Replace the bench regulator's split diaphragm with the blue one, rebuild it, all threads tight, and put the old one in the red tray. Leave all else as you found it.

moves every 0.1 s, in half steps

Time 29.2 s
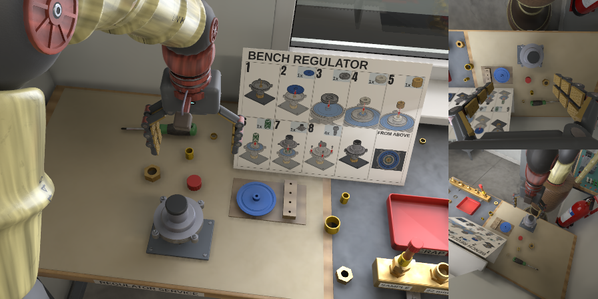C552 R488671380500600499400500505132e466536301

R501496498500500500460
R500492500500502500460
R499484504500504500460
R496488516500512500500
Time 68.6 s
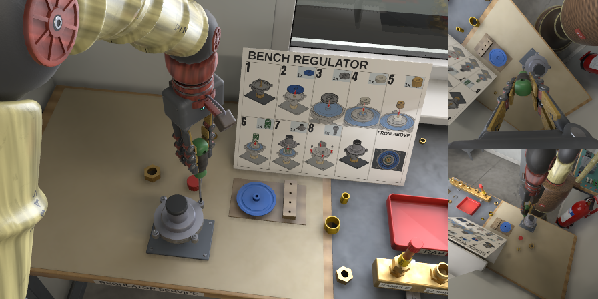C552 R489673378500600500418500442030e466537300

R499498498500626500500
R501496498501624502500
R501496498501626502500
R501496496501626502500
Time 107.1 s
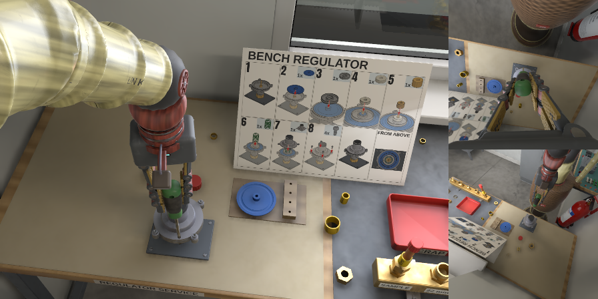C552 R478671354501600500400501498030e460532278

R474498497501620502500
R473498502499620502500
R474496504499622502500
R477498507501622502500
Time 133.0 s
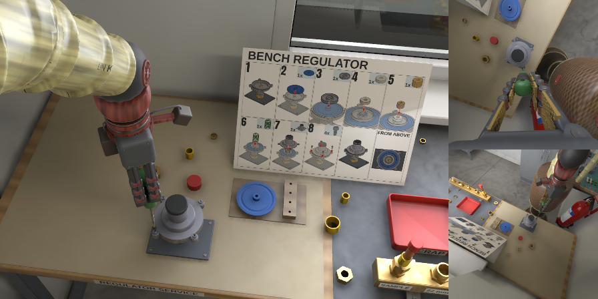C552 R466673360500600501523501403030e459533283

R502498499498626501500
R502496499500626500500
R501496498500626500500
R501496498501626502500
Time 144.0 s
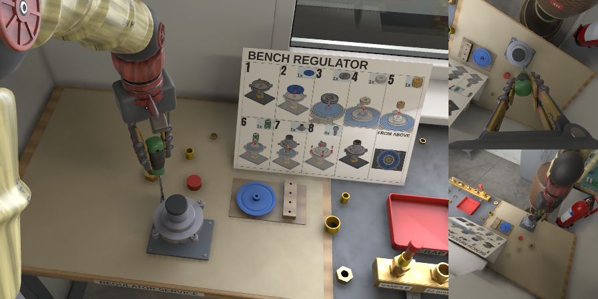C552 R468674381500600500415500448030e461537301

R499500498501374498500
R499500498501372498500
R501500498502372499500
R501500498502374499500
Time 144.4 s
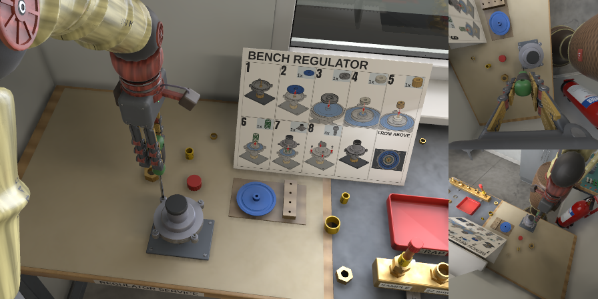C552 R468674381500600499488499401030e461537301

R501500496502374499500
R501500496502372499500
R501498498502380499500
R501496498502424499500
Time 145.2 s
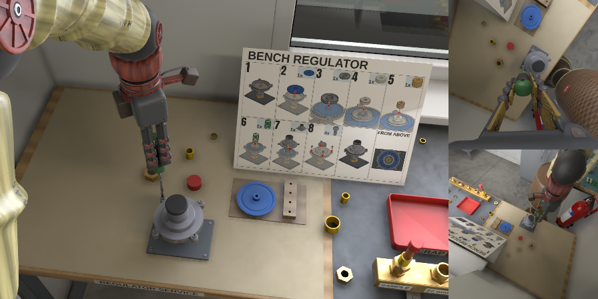C552 R468674380500600500533500406030e460537300

R502496499501624502500
R502496499500624500500
R502496499498626501500
R501498498499626502500
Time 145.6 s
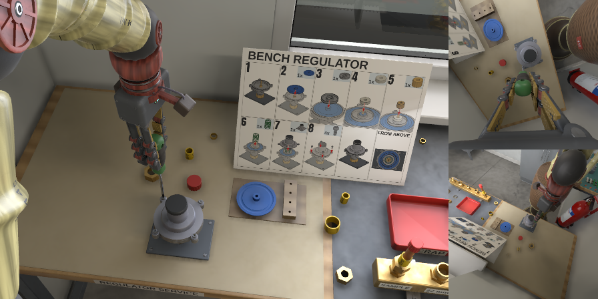C552 R468673381500600500448500415030e460537300

R501498498501626502500
R503496497500626500500
R503496497500626500500
R502496499501626502500
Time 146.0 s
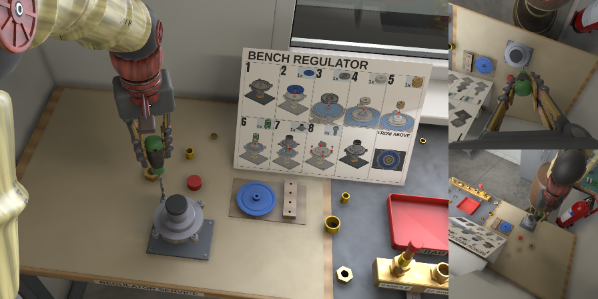C552 R468674381500600500401501487030e461537300

R501498498501626502500
R501496498501626502500
R503496497501626502500
R503496497501626502500
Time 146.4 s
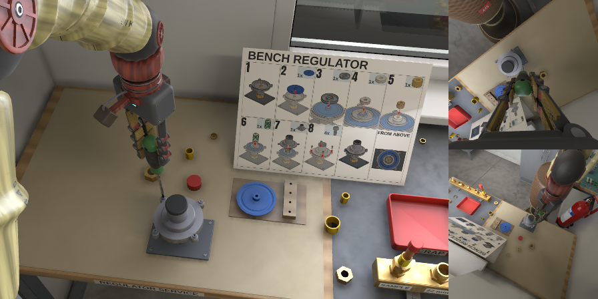C552 R469674381500600501428500569030e461537300

R503496497499626502500
R501500498499626502500
R501502498500626500500
R501502496500624500500
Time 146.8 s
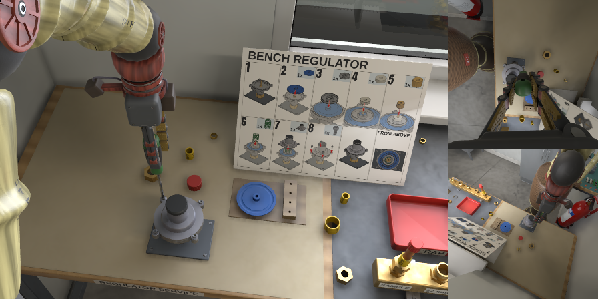C552 R469674381500600500509500600030e461537301

R501500496500624500500
R501500498500626500500
R501502498500618500500
R501502498500576500500
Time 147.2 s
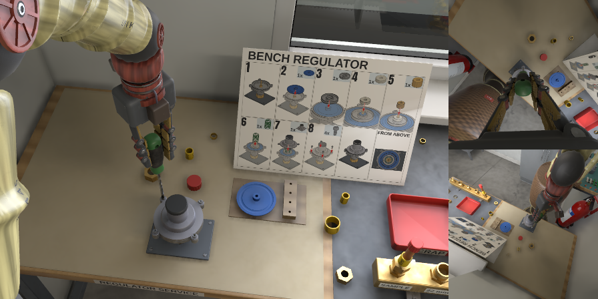C552 R468674380500600500580500560030e461537301

R501500498500530500500
hold
hold
R501500498502450499500
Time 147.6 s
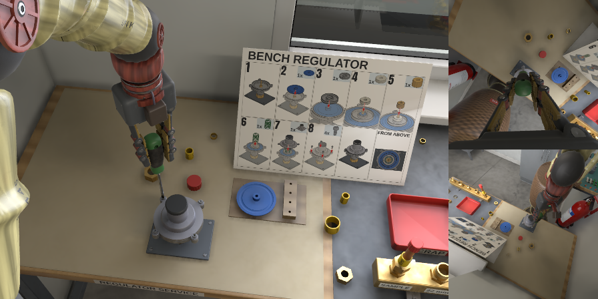C552 R468674380500600500582500557030e461537301

R501500498502400499500
R502500499502374499500
R502500499500372500500
R502500499500372500500
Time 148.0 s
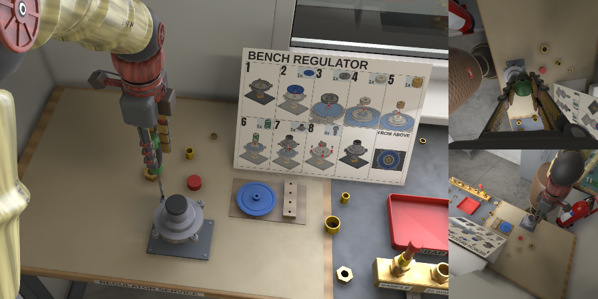C552 R469674381500600500510500599030e461537301

R501500498502372499500
R501500498502372499500
R501500498502372499500
R502500499502372499500
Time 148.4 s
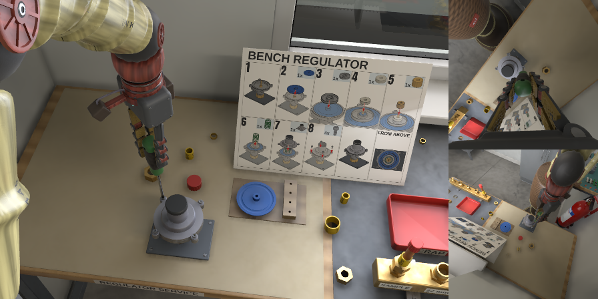C552 R468674381500600500430500571030e461537301

R502500499502372499500
R501500498501370498500
R499500498501370498500
R501500498502372499500
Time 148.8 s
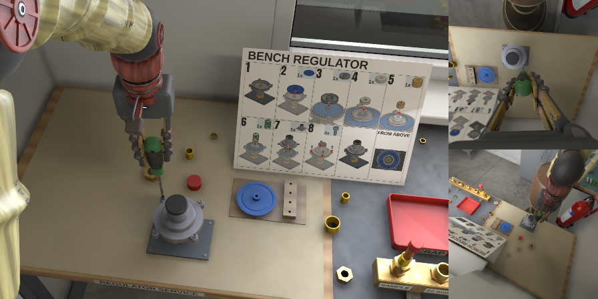C552 R468674381500600500401500489030e461537301

R501500498502372499500
R501500498502372499500
R499500498501372498500
R499500498501372498500
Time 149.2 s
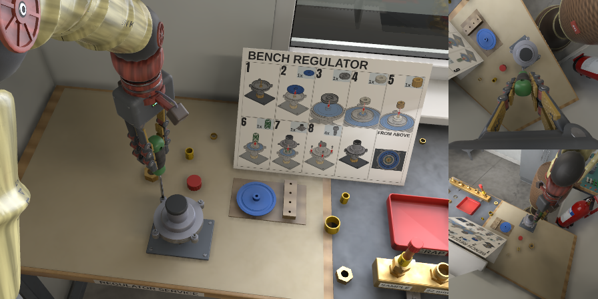C552 R468674381500600500445500416030e461537301

R501500498502370499500
R501500498502370499500
R501500498502372499500
R501500496502372499500
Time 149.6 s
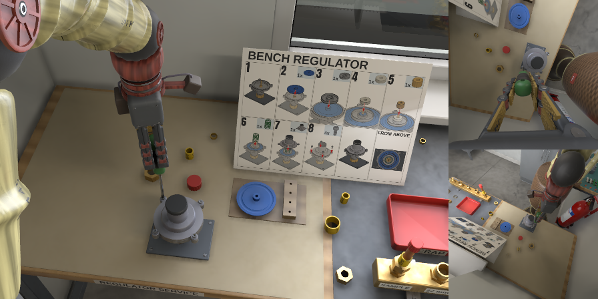C552 R468674381500600499531499405030e461537301

R501500496502380499500
R501496496502420499500
R501492498502474499500
R501492498502542499500
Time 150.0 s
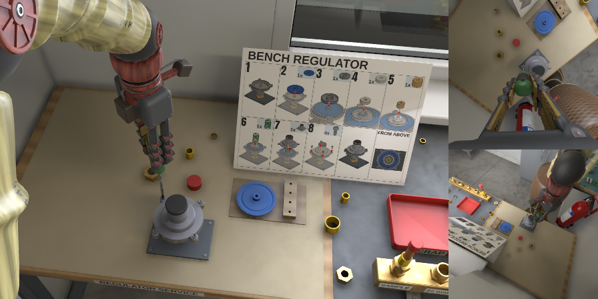C552 R468674380500600500566500425030e461537300

R502492499501594502500
R501494498501620502500
R502496499501624502500
R501498498500624500500
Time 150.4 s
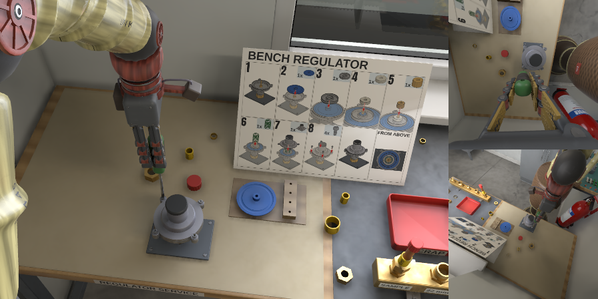C552 R468674381500600501490501401030e461537300

R501498498498626501500
R502496499499626502500
R502496499501626502500
R501496498500626500500
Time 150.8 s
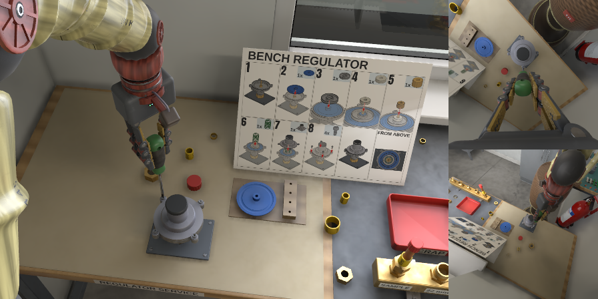C552 R468674381500600500416500446030e461537300

R503496497500626500500
R501496498501626502500
R503498497501626502500
R503498497501626502500
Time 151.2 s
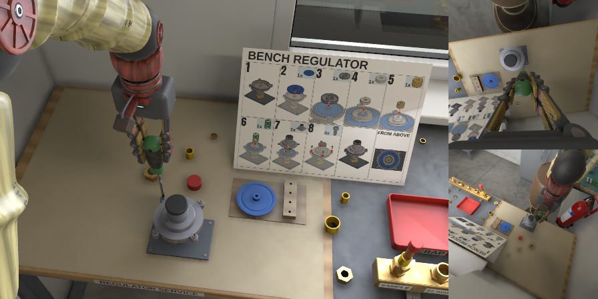C552 R469674381500600500405500531030e461537300

R503496497501626502500
R501496498501626502500
R501496498499626502500
R501498498499626502500
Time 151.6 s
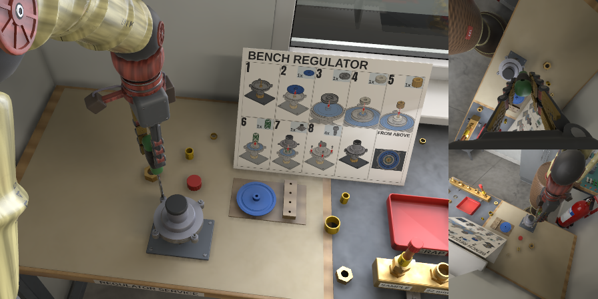C552 R469674381500600500465500594030e461537300

R501502498500626500500
R501504496500624500500
R501502496500624500500
R501502498501626502500
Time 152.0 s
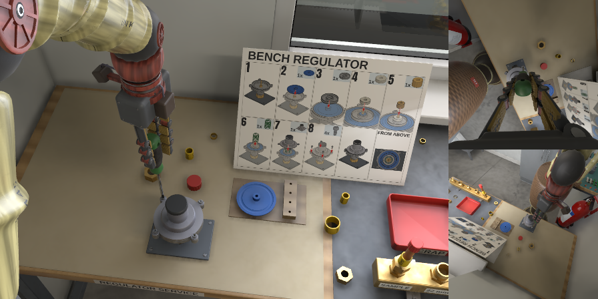C552 R468674380500600500550500587030e461537301

R501502498501618502500
R501502498500576500500
R501500498500530500500
R501500498
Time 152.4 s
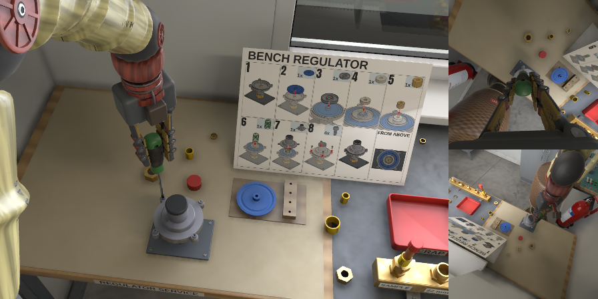C552 R469674381500600500583500556030e461537301

hold
R501500498502492499500
R501500498502450499500
R501500498502404499500
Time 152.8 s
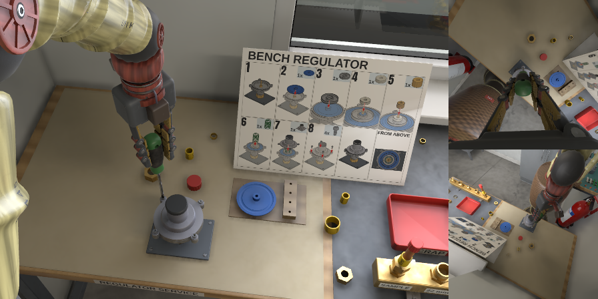C552 R468674380500600500569500572030e461537301

R502500499502378499500
R502500499502372499500
R502500499502372499500
R502500499502372499500
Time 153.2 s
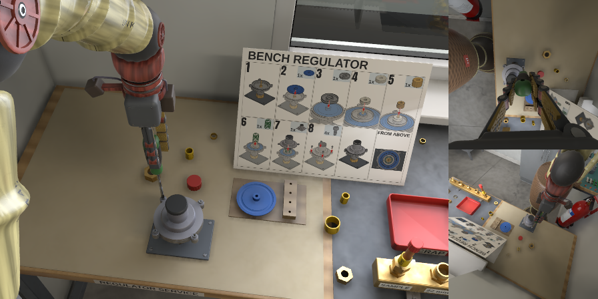C552 R469674381500600500489500599030e461537301

R501500498501372498500
R501500498501372498500
R501500498502370499500
R502500499502370499500
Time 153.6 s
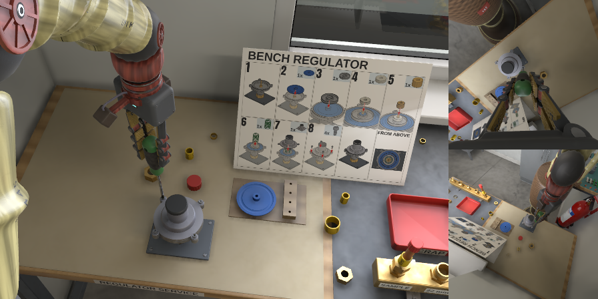C552 R468674381500600500415500553030e461537301

R502500499502372499500
R502500499501372498500
R501500498501372498500
R501500498502372499500
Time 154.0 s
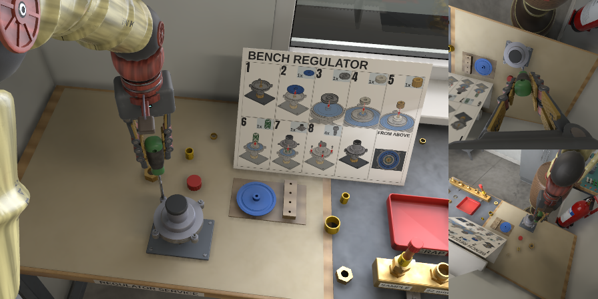C552 R468674381500600500405500468030e461538301

R501500498502372499500
R501500498502370499500
R499500498502370499500
R499500496504372499500
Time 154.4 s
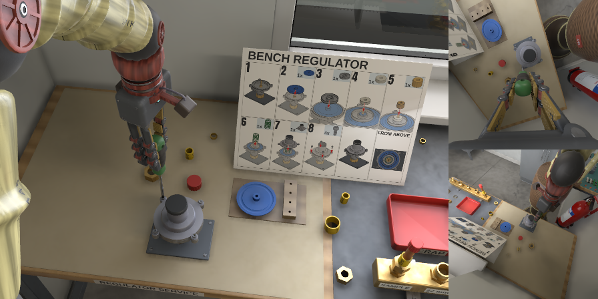C552 R468674381500600499466499406030e461538301

R501500496504372499500
R501500498502370499500
R501500498502370499500
R501500498502380499500
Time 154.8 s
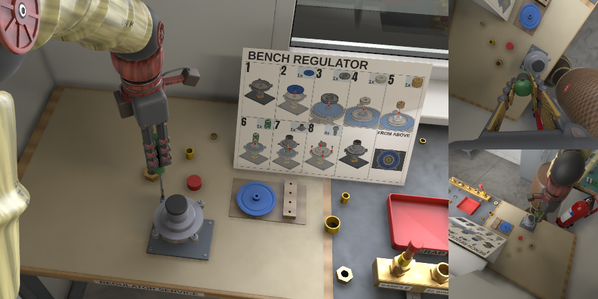C552 R468674381500600499551500414030e461538301

R501496498502422499500
R501492498502474499500
R501492498502542499500
R501492498502594499500
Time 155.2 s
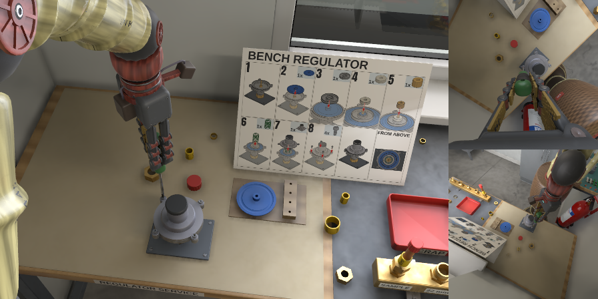C552 R468674381500600500552500415030e461537300

R499494498501620502500
R499496498501624502500
R502496499501626502500
R502496499499626502500
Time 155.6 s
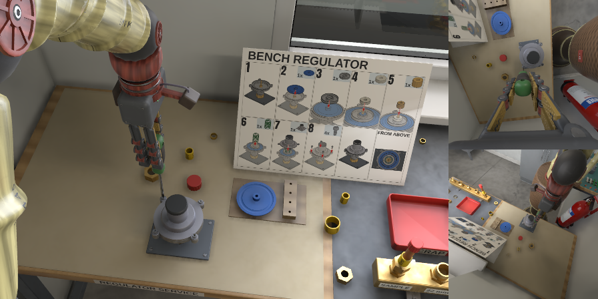C552 R468673381500600501468501405030e460537300

R502496499499626502500
R503498497498624501500
R503498497500626500500
R501496498500626500500
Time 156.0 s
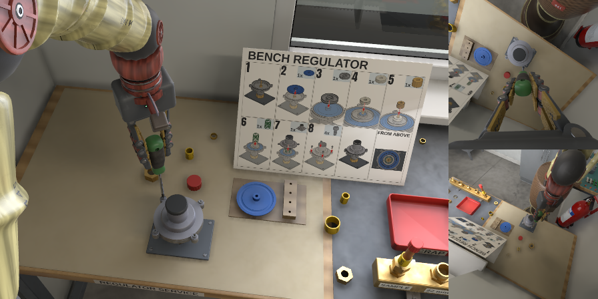C552 R468673381500600500406500466030e461537300

R501496498501626502500
R501496498501626502500
R503498497501626502500
R503496497499626502500
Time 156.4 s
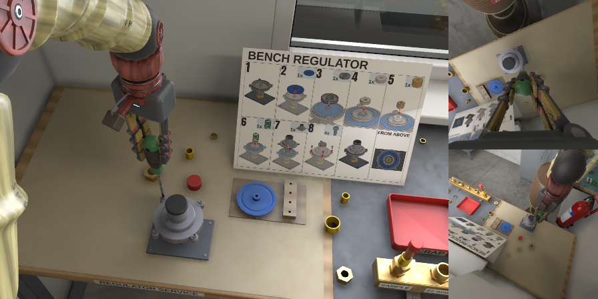C552 R468673381500600500414500551030e461537300

R503496497499626502500
R501496498500626500500
R501500498500626500500
R501502496500626500500
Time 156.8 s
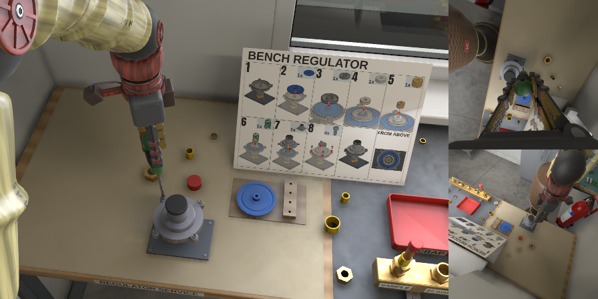C552 R469674381500600500486500599030e461537300

R501502498501626502500
R501502498501626502500
R501502498500624500500
R501502498500616500500
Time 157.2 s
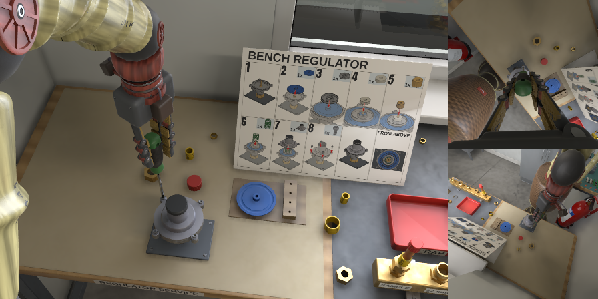C552 R468674380500600500568500574030e461537301

R501502498500576500500
R501500498500532500500
hold
hold
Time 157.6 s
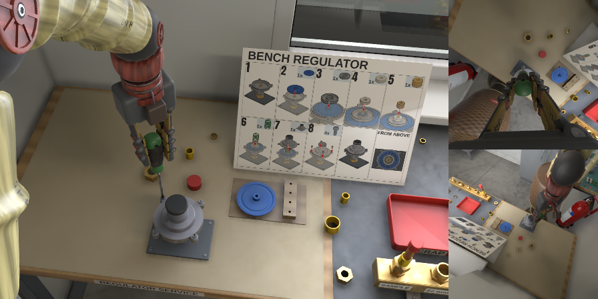C552 R468674381500600500583500555030e461537301

R503500497502450499500
R503500497502400499500
R501500498502374499500
R502500499501372498500
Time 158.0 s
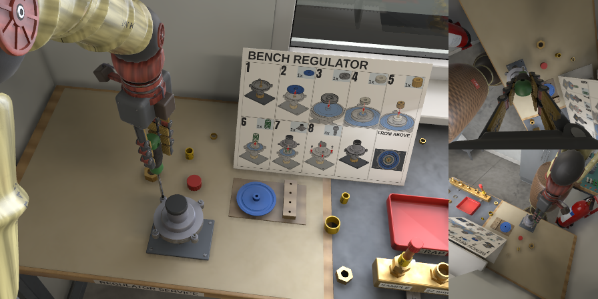C552 R468674380500600500533500595030e461537300

R502500499499372498500
R502500499499370498500
R501500498502370499500
R503500497502372499500
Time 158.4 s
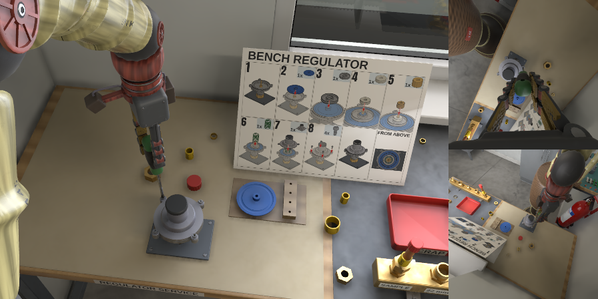C552 R468674381500600500447500585030e461537301

R501500498502372499500
R502500499501372498500
R502500499501370498500
R502500499502372499500
